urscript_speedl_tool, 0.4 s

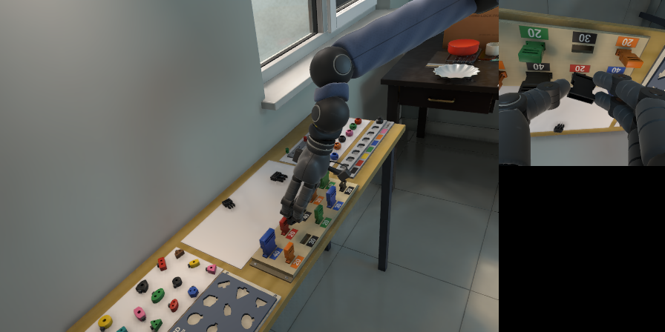R 31 590 719, -33 94 3, -51 -15 -85, 30, tips 0 -27 177, 15 24 177, -15 28 179. Base. Camera 691, -8 53 85, 99 16 0

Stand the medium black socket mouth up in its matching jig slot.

speedl(in_tool([0.089, 0.022, 0.034, 0.43, -0.22, -0.51]), a=5)
rq_move(229)
set_thumb([0.000, 0.000, 0.000])
set_index([0.000, 0.000, 0.000])
set_middle([0.000, 0.000, 0.000])
set_base([0.000, 0.000, 0.000])
